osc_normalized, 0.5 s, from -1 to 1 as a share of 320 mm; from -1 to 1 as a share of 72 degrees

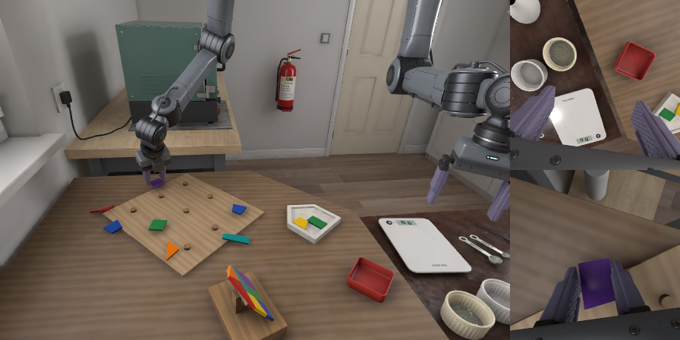R 95 -487 40, -30 -20 -93, -67 74 5, 39. L 418 278 240, 3 -6 -100, -31 -95 5, 94. Base. Camera 920 -83 555, -87 -7 -48, -10 99 4

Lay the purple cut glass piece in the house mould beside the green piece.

[0.060, 0.318, 0.082, -0.027, 0.005, 0.470, 0.26, 0.000, 0.000, 0.000, 0.000, 0.000, 0.000, -1.00, 0.000, 0.000, 0.000]
